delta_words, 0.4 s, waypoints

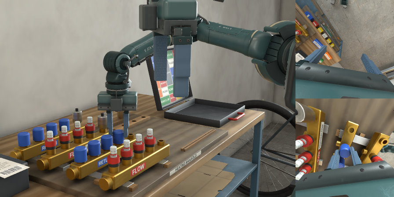R -87 377 1130, 0 100 0, 100 0 -3, 33. L 33 118 606, 0 100 0, 20 0 -98, 110. Base. Camera 480, 0 24 97, 100 0 0

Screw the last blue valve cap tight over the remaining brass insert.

R down 1 away 1 tipaway 0 open 15 L right 0
